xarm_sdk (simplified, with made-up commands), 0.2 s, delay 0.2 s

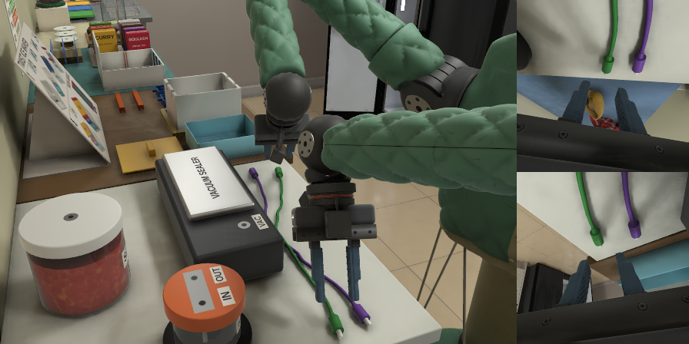R 422 -383 62, -29 -49 -82, 86 -51 0, 36. L 626 19 63, 30 48 -82, -85 52 0, 36. Camera 1015 382 539, -51 -72 -48, -82 58 -1
right.set_servo_cartesian([421.9, -382.8, 61.7, 179.7, 34.8, 59.0])
right.set_gripper_position(278)
left.set_servo_cartesian([626.4, 19.0, 63.0, -179.7, 34.5, -121.1])
left.set_gripper_position(278)

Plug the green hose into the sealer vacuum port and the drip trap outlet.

right.set_servo_cartesian([420.0, -381.1, 60.5, 180.1, 35.0, 59.3])
left.set_servo_cartesian([626.6, 18.3, 60.9, -179.9, 34.8, -121.5])
